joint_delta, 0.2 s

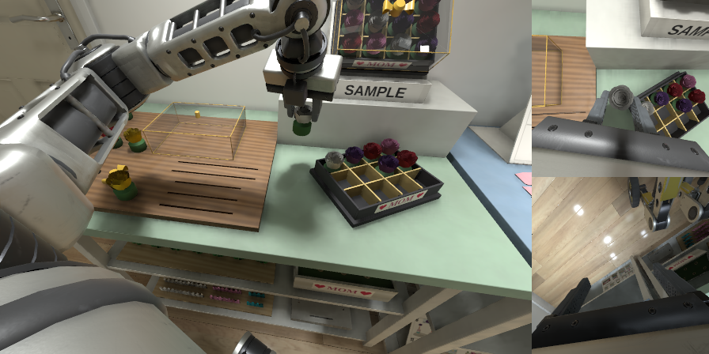R joints 133 105 -105 141 -75 115 -139, 220 -360 93, 0 0 -100, 0 100 0, 110. L joints 91 45 -69 111 -110 101 70, 493 197 150, 49 9 -87, 18 -98 0, 39. Torso joints 226. Base. Head 32 42. Camera 110 44 345, 62 39 -67, 53 -85 0

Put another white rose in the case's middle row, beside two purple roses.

R503497505497507504502500 L512416479473491503541490 T497
